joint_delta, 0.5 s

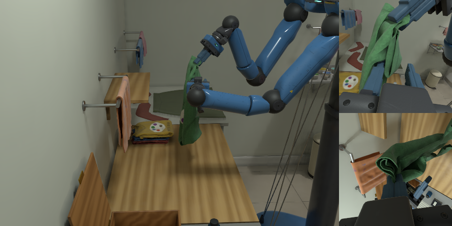R joints -25 31 123 -5 -110 93, 582 2 518, 66 22 -72, -68 -23 -70, 5. L joints 4 31 72 91 -104 -77, 579 33 434, -16 -99 -4, -99 16 0, 42. Torso joints 837. Base. Camera 755 1529 901, -3 -92 -38, -100 3 -1

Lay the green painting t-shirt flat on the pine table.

R500500500500500501497 L498513480498501494458 B500500500
